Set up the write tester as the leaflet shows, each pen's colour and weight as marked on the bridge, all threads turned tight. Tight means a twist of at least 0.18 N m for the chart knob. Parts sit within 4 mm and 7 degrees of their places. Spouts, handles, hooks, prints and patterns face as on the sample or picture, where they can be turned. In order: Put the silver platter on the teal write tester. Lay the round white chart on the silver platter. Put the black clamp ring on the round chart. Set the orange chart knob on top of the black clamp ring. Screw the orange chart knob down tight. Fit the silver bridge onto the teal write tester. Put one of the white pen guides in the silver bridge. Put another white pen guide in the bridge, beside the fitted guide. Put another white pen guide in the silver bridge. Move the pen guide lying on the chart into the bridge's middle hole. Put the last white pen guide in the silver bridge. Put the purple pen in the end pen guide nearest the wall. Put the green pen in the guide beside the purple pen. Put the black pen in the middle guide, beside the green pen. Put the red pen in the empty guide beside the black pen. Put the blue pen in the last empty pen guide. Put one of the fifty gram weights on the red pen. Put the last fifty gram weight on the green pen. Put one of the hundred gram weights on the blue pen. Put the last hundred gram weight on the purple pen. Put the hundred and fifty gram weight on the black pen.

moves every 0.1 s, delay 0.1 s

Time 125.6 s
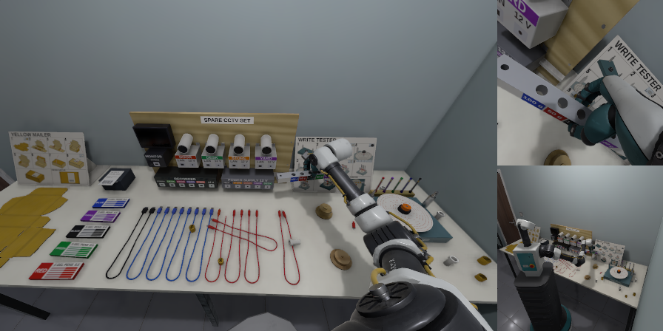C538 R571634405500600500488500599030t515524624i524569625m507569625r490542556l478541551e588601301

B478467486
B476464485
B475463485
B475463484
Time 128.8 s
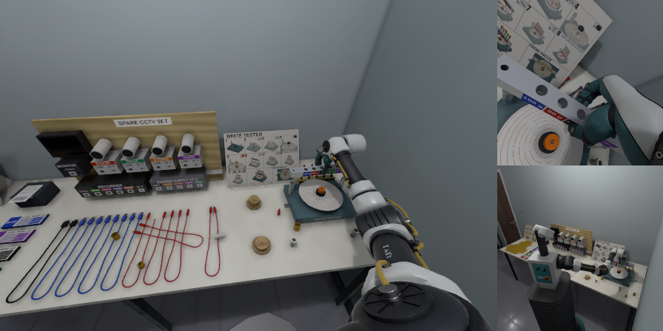C538 R589635414500600499489501599030t515524624i524569625m507569625r490542556l478541551e579595311

R500506498
R499501497
hold
hold
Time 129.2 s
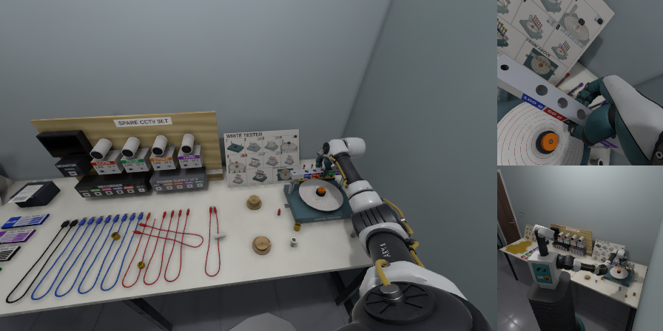C538 R589638415500600500489500599030t515524624i524569625m507569625r490542556l478541551e579596312

hold
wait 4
R499494497
hold
hold
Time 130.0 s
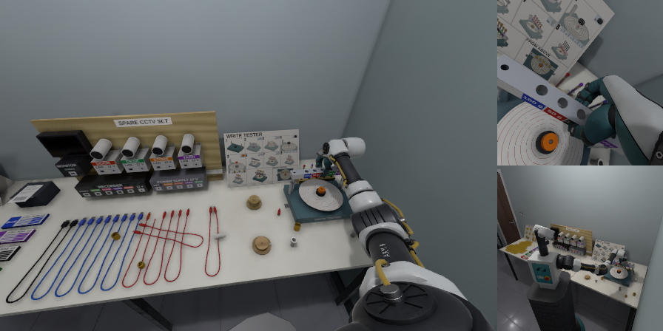C538 R589638415500600500489500599030t515524624i524569625m507569625r490542556l478541551e579596311

hold
R499500498500500501500
R499505499500500502500
R499508499
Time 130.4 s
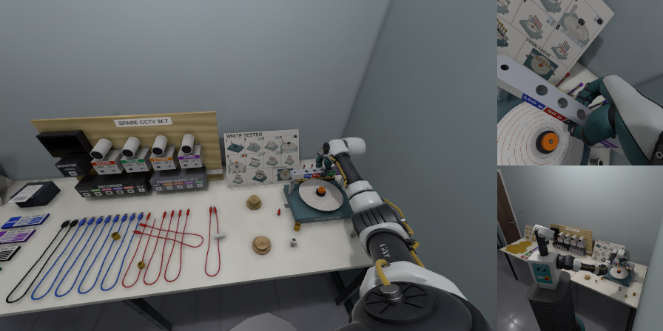C538 R589639415499600499489500599030t515524624i524569625m507569625r490542556l478541551e579596312

R499508498501499501500
R499511497
R499515497
R499514498
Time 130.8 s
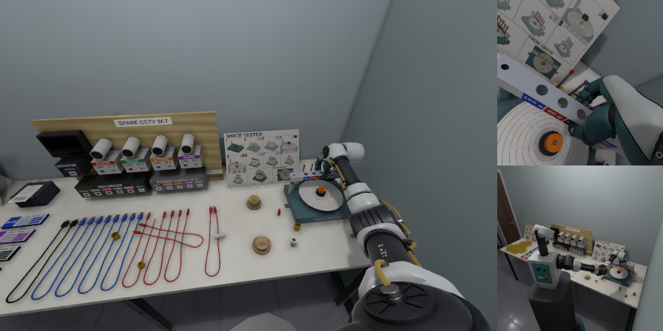C538 R589645415498600500488500599030t515524624i524569625m507569625r490542556l478541551e577597312

R498509498
R499503498
hold
hold
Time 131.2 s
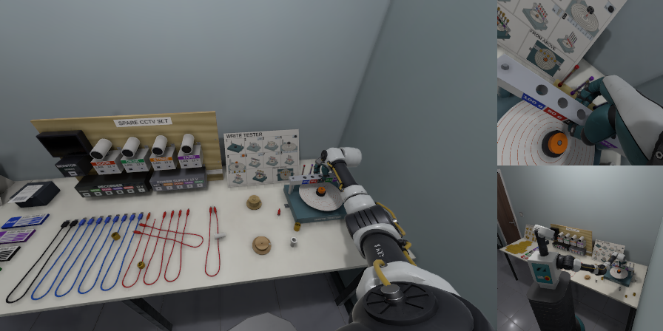C538 R589648415498600500488500599030t515524624i524569625m507569625r490542556l478541551e576598312

R499497497
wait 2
R499498498t501512497i500494498m499493498
Rt500499500i500499500m500499500
Rt500498500i500502500m500502500
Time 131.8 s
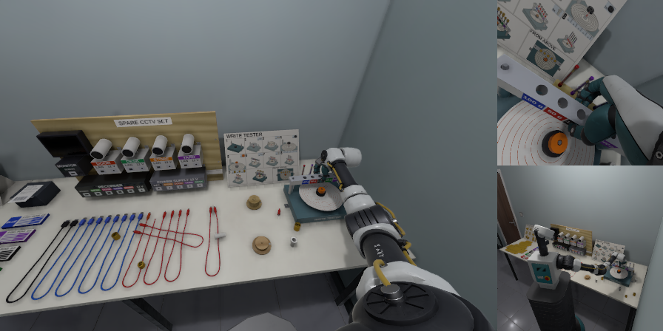C538 R589648415498600500488499599032t515523624i524570625m507569625r490542556l478541551e576598313

Rt500497500i500505500m500504500
Rt500495500i500506500m500506500r500499502l500499501
Rr500497503l501497503
Rt500498500i500502500r500499506l500498505
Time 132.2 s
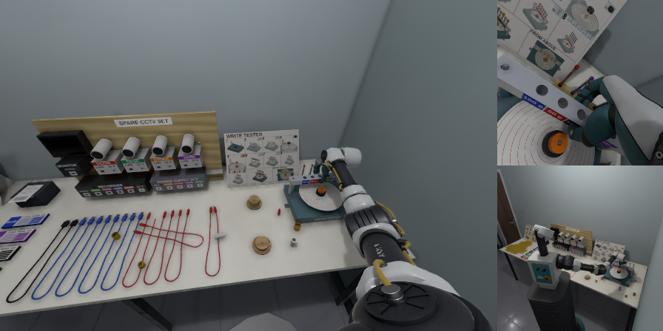C538 R589648415498600500488500599043t515518624i524575625m507575625r490541558l478540552e576598313

Rr500499504
Rr500500503l500500502
Rr500500502l501500502
Rr500500502
Rr500500502
R499492498r500500502l500500502
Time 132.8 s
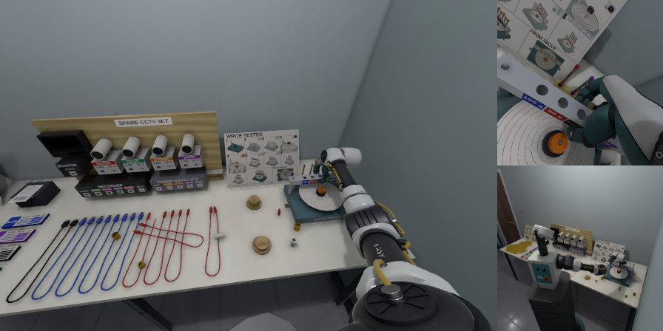C538 R589648415498600500488500599043t515518624i524576625m507576625r490540563l479539557e576598313

R499483498r500500502
R500476498r500500502l500500502
R500476497
R500482497
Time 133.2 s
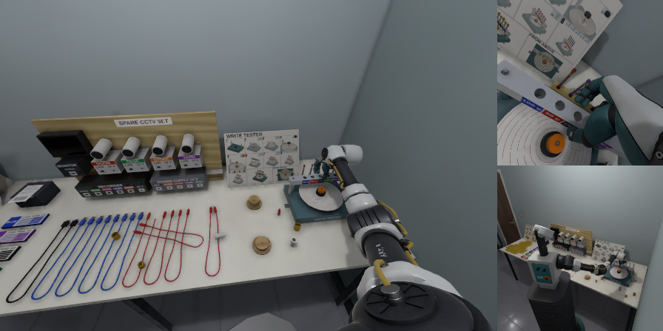C538 R589643415498600500488499599043t515518624i524576625m507576625r490540566l479539559e578597312

R499490498
hold
hold
R499498498
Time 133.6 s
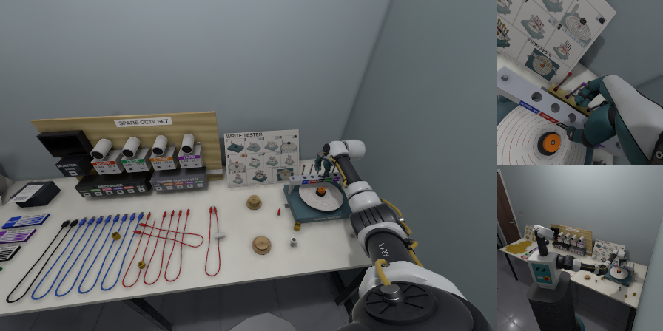C538 R589640415498600500488500599043t515518624i524576625m507576625r490540566l479539559e578596312

hold
Rt500497501i499504501m499495498
Rt500488502i497514502m498480487
Rt500478501i495522501m499472471
Rt500475498i493521498m500474456
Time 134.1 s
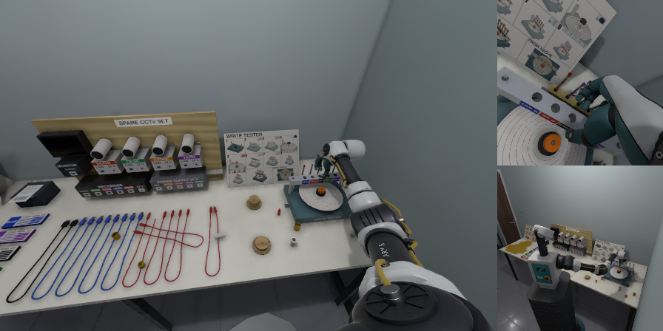C538 R589640415498600500488500599052t515506626i521589627m505557612r490540566l479539559e579596312

Rt500482497i494516497m502486467
Rm501496479
Rm500500492
hold
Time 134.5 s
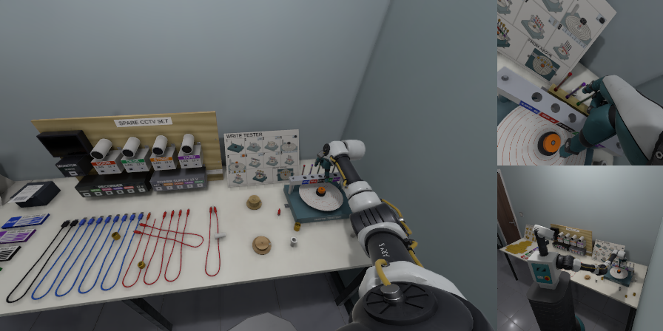C538 R589640415498600500488500599071t515489623i515605624m506543576r490540566l479539559e579596312

hold
R499494498t500506501i500494501
R499490498t500515501i500483501
R500488498t500515501i500484501
R500489498t500512500i500487500
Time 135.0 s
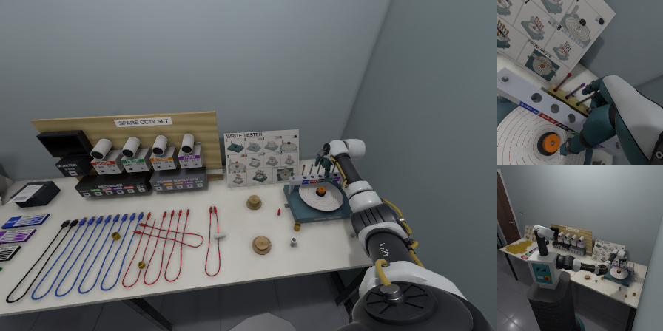C538 R589638415498600500488500599055t515498625i515593625m506544575r490540566l479539559e579596312

Rt500511500i500487500
Rt500513500i500487500
Rt500512500i500488500
Rt500510500i500495500
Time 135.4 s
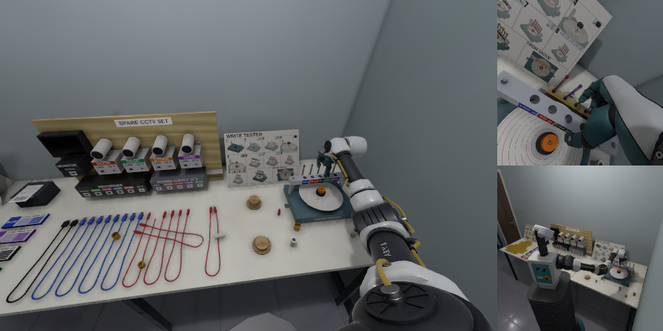C538 R589636415498600500488500599033t515513625i515577625m506544575r490540566l479539559e580595312

Rt500503500i500496500
Rt500503499i500494499m500500499r500500499
Rt500502500i499498500r499500500
Rt500507499i500494499r500500499
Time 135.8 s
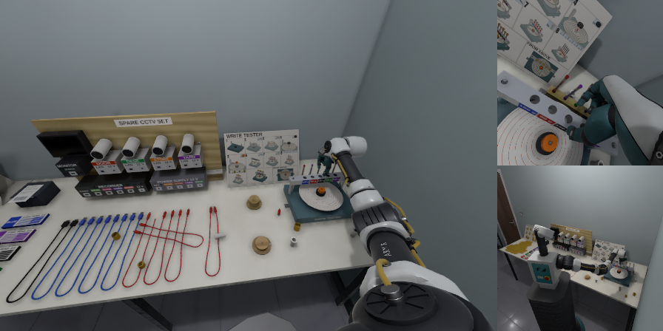C538 R589636415498600500488500599023t515520624i515571625m506543574r490540566l479539559e579595312

R499499498t501516497i501486497m500500497r500500497l501500498
Rt500503500i500497500m500500501r501500500l501500500
Rt500496501i500506501r500500501
Ri499510502l500500501
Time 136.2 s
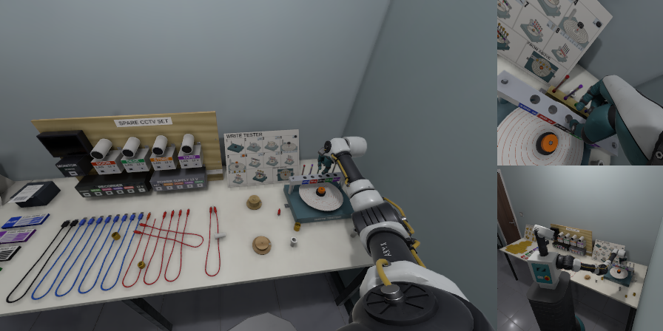C538 R589637415498600500488500599010t515529623i516564624m506543573r491540565l479539559e579595312

hold
R499497498 B499503502
B497510508
B493521518
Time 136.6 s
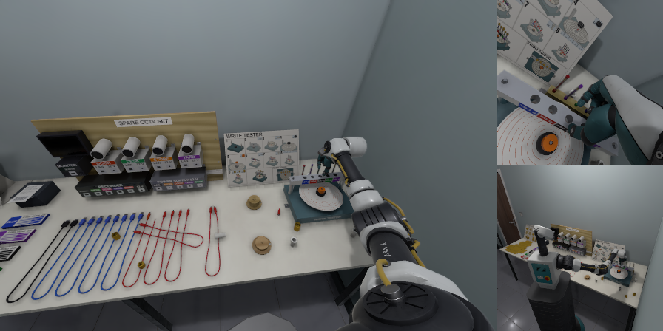C538 R589637415498600500488500599020t515522624i515572625m506543575r490540566l479539559e578595311

B488532528
B484542536
B481549542
B480555547
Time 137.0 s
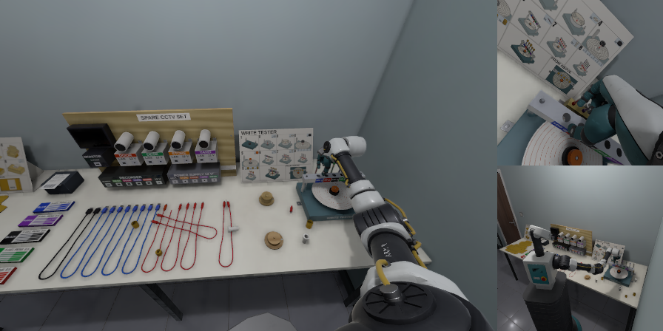C539 R587637414498600500488500599021t515522624i515572625m506543575r490540566l479539559e576595309

B479557549
B478558550
B478555548
B480551545
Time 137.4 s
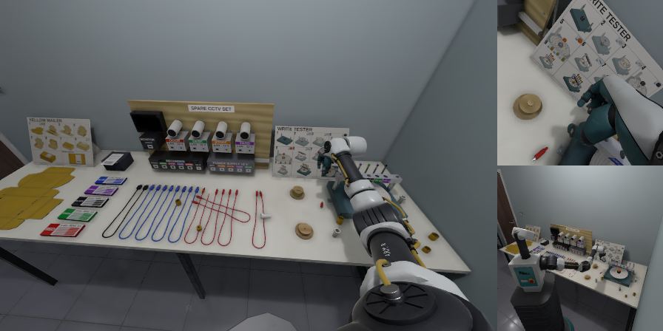C538 R589636415498600500488500599021t515522624i515572625m506543575r490540566l479539559e577595311

B483545539
B486536532
B490527523
B494515514
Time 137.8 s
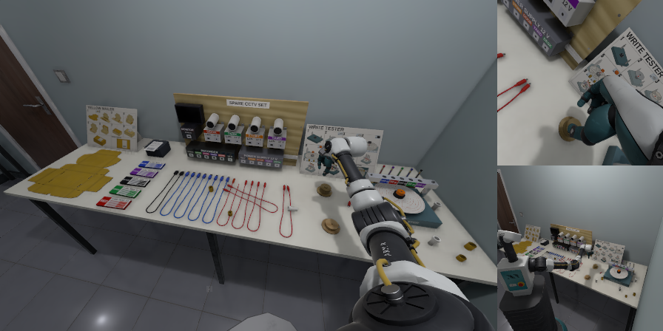C538 R590636416499600500488500599021t515522624i515572625m506543575r490540566l479539559e579595313

hold
hold
hold
hold
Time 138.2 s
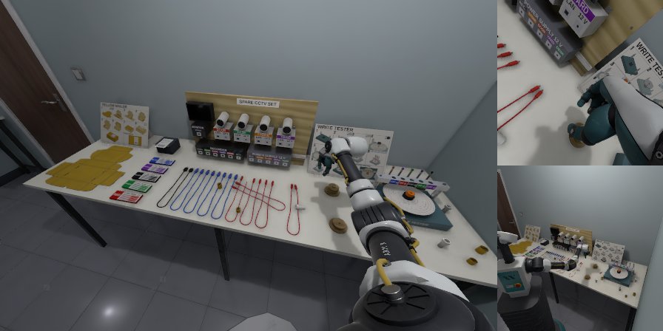C538 R590637415498600500488500599021t515522624i515572625m506543575r490540566l479539559e579595313

hold
hold
hold
hold
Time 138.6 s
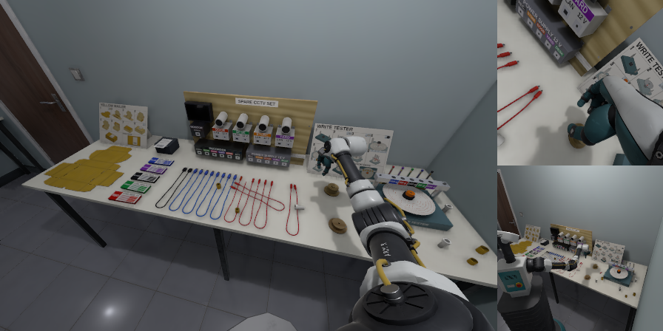C538 R589636415498600500488500599021t515522624i515572625m506543575r490540566l479539559e580595312

hold
hold
hold
R491503494500501496500
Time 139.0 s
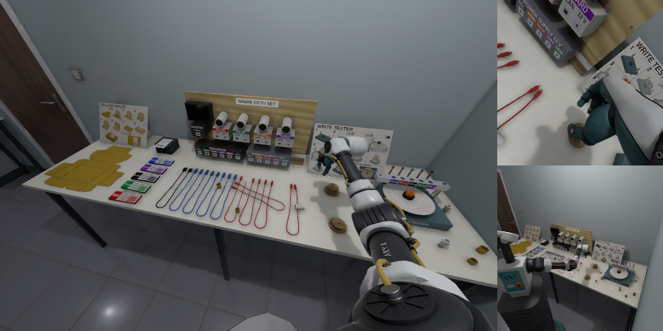C538 R589637415498600500488500599021t515522624i515572625m506543575r490540566l479539559e579595312

R482510489500502491500
R471519483501503485500
R465524480501504481500
R459528478501504479500
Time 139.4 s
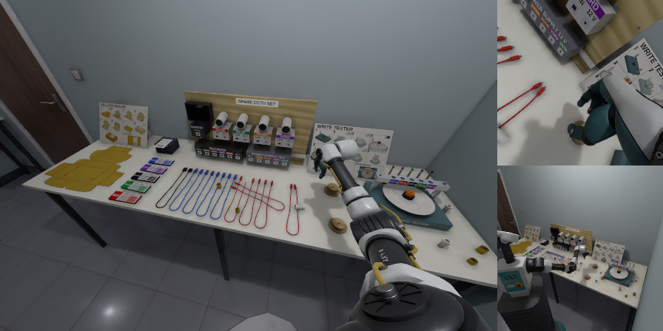C538 R582642411511599501491500600021t515522624i515572625m506543575r490540566l479539559e576605306

R458529479501504478500
R459529479501504478500
R461529479500505478500
R461530479500505478500
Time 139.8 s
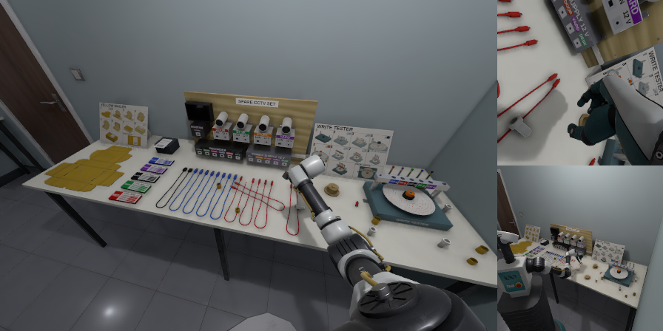C538 R568653404538592500497501600021t515522624i515572625m506543575r490540566l479539559e559620300

R463530479501504478500
R468532482501504479500
R476532487501503481500
R485528493500502486500
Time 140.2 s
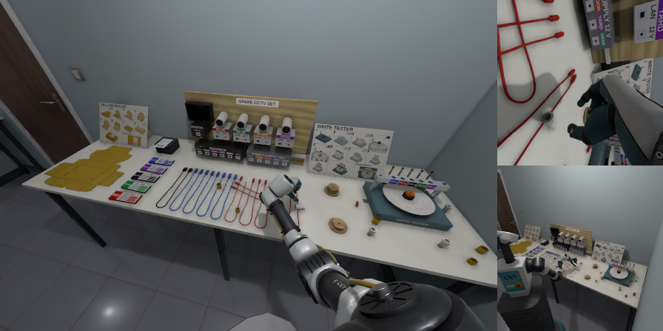C538 R556665397562578497503501600021t515522624i515572625m506543575r490540566l479539559e540626296

R493520496501501491500
R499510498501501495500
hold
hold
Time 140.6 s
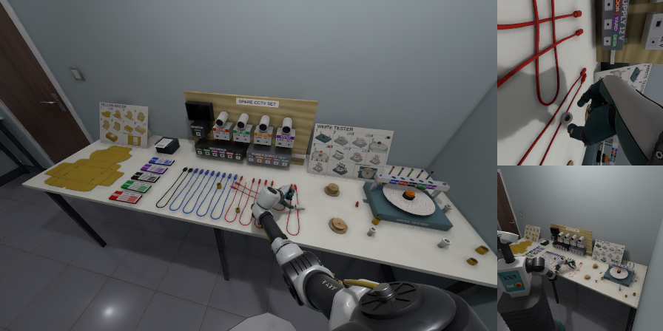C538 R554673395571571496505500600021t515522624i515572625m506543575r490540566l479539559e536625296

hold
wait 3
R501498500
hold
hold
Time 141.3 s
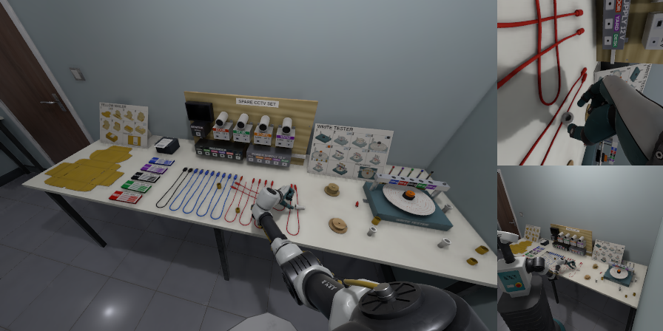C538 R554673396571571496505500600021t515522624i515572625m506543575r490540566l479539559e536625296

hold
R505502499500502500500
R510507499500503500500
R513510499
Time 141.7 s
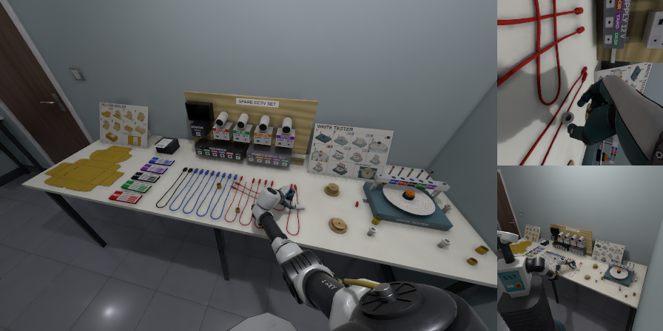C538 R556674396571571495507500600021t515522624i515572625m506543575r490540566l479539559e537625297

R512511498
R511509498
R509508498
R506503498
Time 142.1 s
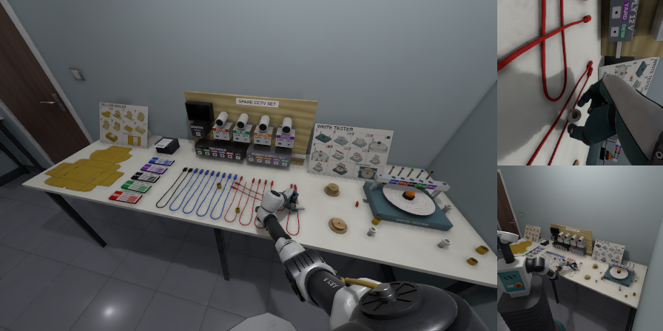C538 R560678396571571494508500600021t515522624i515572625m506543575r490540566l479539559e538625298

R502501498
hold
Rt500506500i500495500
hold
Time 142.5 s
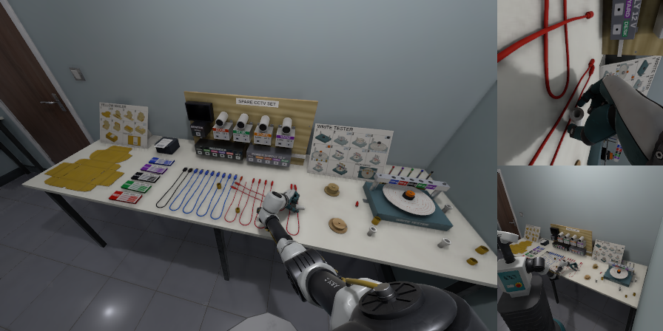C538 R561679395571571494508500600019t515523624i515571625m506543575r490540566l479539559e539625298

Ri500495500
Rt500505500i500495500
Rt500504500i500495500
Rt500499500i500497500
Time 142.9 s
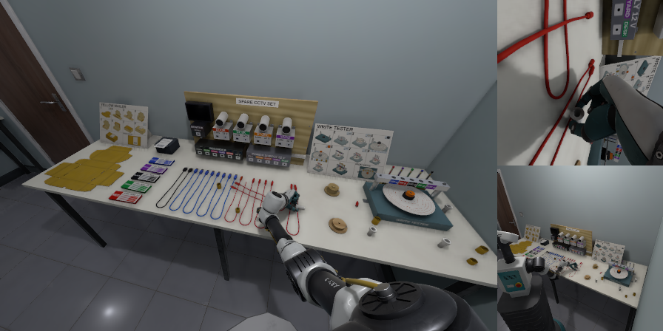C538 R561679395571571494508500600011t515529625i515566626m506543574r490540566l479539559e539625298

Rt500504499i500496499m500500499
Rt501509497i501492497m500500497r500501498l500501498
Rt501513496i501489496r500500497l501500497
Rm500500497l501500497
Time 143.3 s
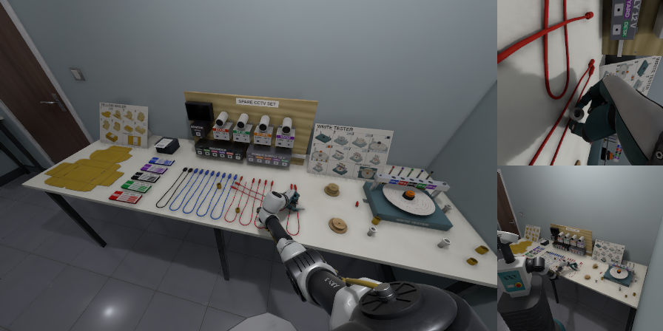C538 R561679395571571494508500600010t515529624i515565625m506544572r490541564l479540558e539625298

Ri502489497m500500497r500500497l501500497
Rt501511497m500500497r500500497
Rm500500497l500500498
Rm500500497r500500497l500500498
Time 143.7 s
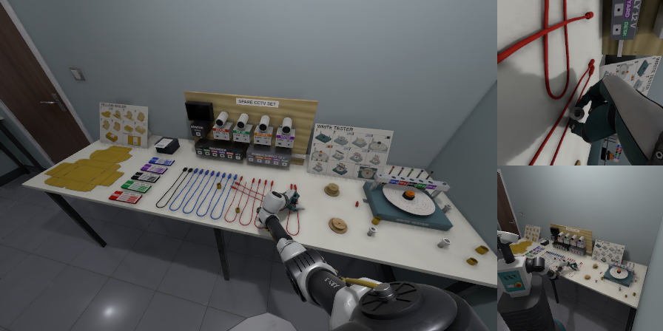C538 R561679395571571494508500600010t515529624i516565625m506544569r490540561l479540555e539625298

R500492499
R499481499500500501500m500500497r500501497l500501498
R500471499500499506500
R499468500499498513500m500500497l500501498
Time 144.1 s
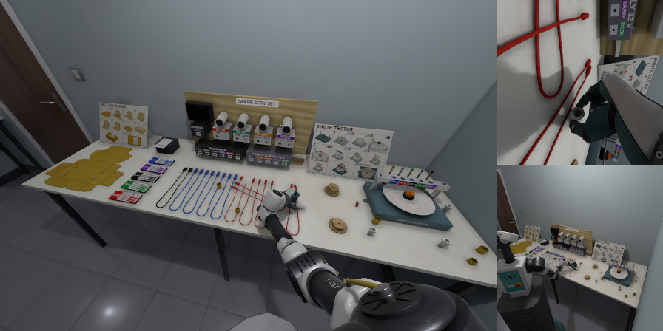C538 R560674395569572495508500600010t515529624i516565625m506544565r490541558l479540552e540625296

R498468501498497519500m500501498r499501499
R495467503497496521500
R491469504497495521500
R488471506497495521500m500501499r500501499l500501499
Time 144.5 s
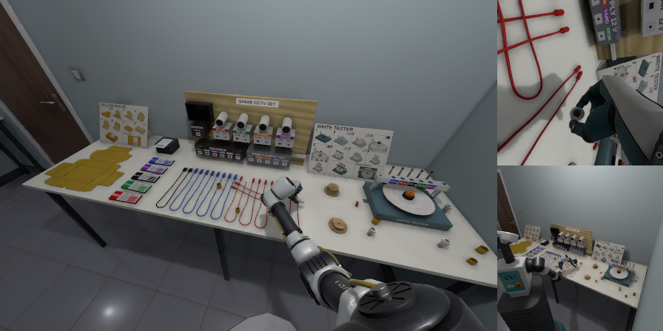C538 R558663397548587495502504600010t515529624i516565625m506545563r490541557l478541551e549624297

R486473507498495521500
R486473508498496522500
R486474508498496522500
R486475508497496522500
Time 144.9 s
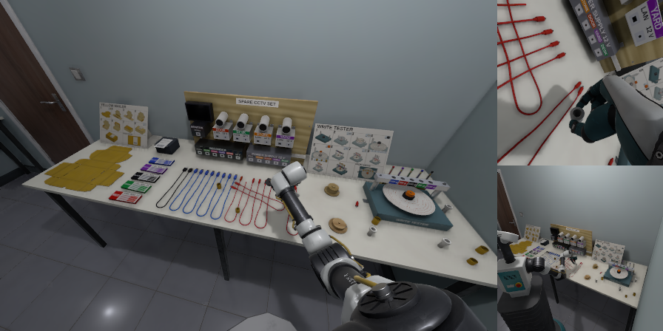C538 R552654400522597495494506600011t515529624i516565625m506545562r490542556l478542550e557620301

R486475507497495521500
R486474508498495522500
R486475508498496522500
R486475508498496522500
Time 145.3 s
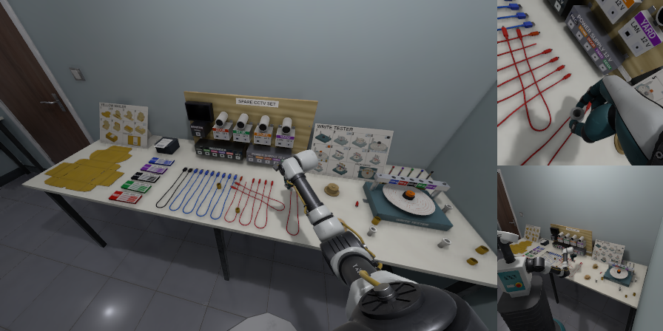C538 R546645403495600493486507599011t515529624i516565625m506545562r490542556l478542550e564613305

R486476507497496522500
R487476507498495521500
R486476508498495522500
R486476508498496522500
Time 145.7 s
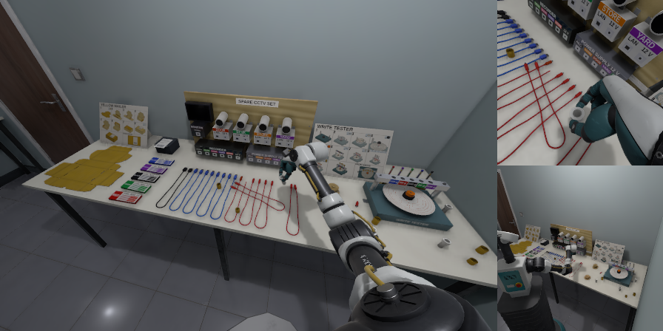C538 R539637407468594488478505597011t515529624i516565625m506545562r490542556l478542550e568607310

R486478508498496521500
R487479507498496519500
R489482505499497515500
R492486503499498512500
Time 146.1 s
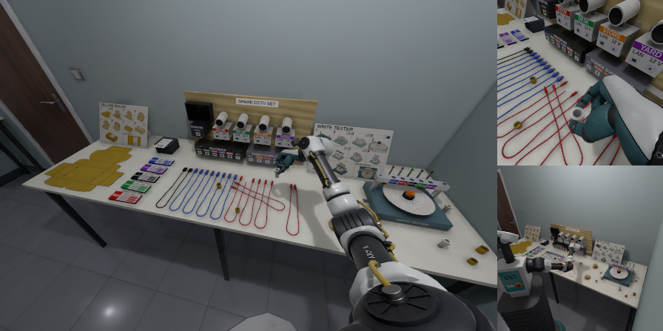C538 R534629410446583484473501596011t515529624i516565625m506545562r490542556l478542550e569601314

R495491501499499507500
hold
R499497498500500501500
R499498498
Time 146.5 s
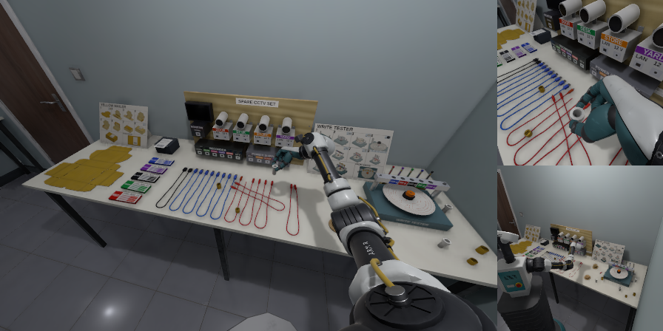C538 R532627410441579482472500596011t515529624i516565625m506545562r490542556l478542550e568600315

hold
hold
B500497498
B500492496
B500486492
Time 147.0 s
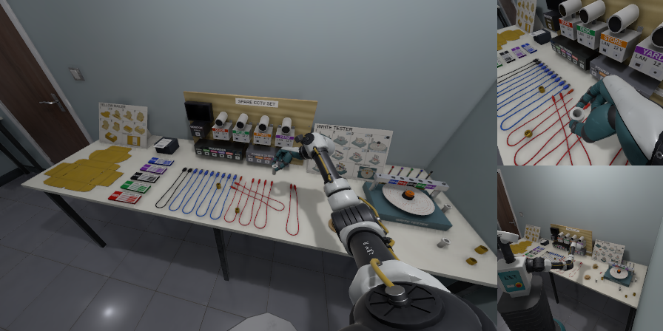C538 R533627411441579483472500596011t515529624i516565625m506545562r490542556l478542550e570600316

B499480489
B499473486
B499468484
B499463481
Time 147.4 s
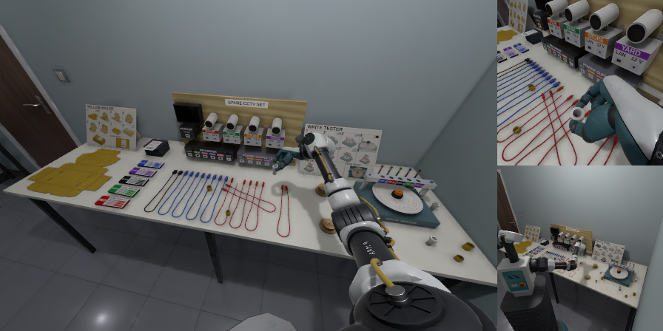C538 R533627411441579483472500596011t515529624i516565625m506545562r490542556l478542550e569600316

B499460478
B499456476
B498453474
B498450473
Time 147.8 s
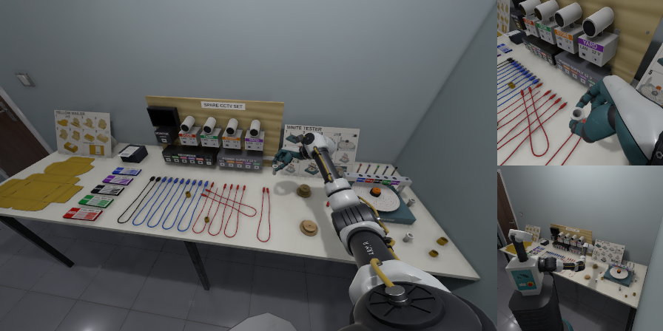C538 R533627410441579483472500596011t515529624i516565625m506545562r490542556l478542550e569600315

B498448472
B498448472
B498448472
B498448472
